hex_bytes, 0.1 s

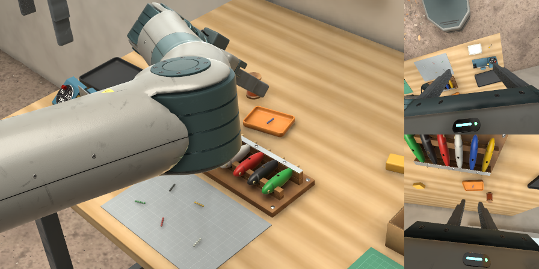R 31 655 984, 52 70 49, -68 -1 73, 39. L -296 500 976, 0 100 0, -59 0 81, 128. Camera 770, -5 61 79, 100 8 0

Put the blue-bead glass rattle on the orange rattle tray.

800800800800800800B11800800800800800800000
